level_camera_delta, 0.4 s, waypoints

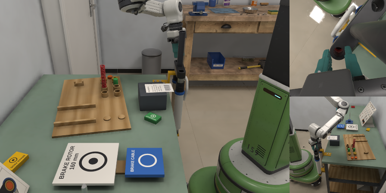R 174 430 1186, 17 97 -16, -66 0 -75, 29. Base. Camera 558, 0 49 87, 100 0 0

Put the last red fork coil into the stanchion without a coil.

R464433482500490500503 B500500500
